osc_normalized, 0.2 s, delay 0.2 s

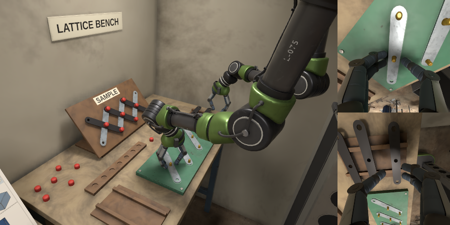R 357 -380 74, -3 0 -100, -100 -1 3, 34, tips 0 -26 145, 12 25 146, -12 25 146. L 404 79 23, 1 3 -100, -70 -71 -2, 31, tips 0 25 145, 12 -23 147, -12 -23 147. Base. Camera 119 702 613, 39 -79 -47, -88 -46 5

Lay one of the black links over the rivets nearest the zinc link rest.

[-0.005, -0.002, -0.017, 0.000, 0.000, 0.000, 0.46, 0.000, 0.000, 0.000, 0.000, 0.000, 0.000, 0.000, 0.000, 0.000, -0.010, 0.083, 0.084, 0.000, 0.006, 0.205, 0.45, 0.000, 0.007, 0.000, 0.000, -0.007, 0.002, 0.000, 0.000, 0.000, 0.000, 0.000, 0.000]
